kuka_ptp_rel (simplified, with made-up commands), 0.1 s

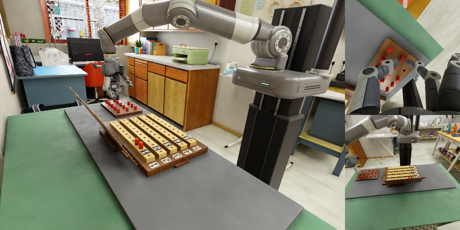R joints 13 74 -58 61 30 84 50, 598 -459 77, -6 -4 -100, -73 -68 7, 21, tips 0 -23 175, 30 123 159, 0 21 178, -30 125 157. Torso joints 845. Camera 817 528 362, -47 -80 -37, -87 49 6

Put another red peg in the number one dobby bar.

PTP_REL {A1 0.16, A2 0.39, A3 0.22, A4 -0.15, A5 0.31, A6 -0.41, A7 0.14}
GRIP(20.8)
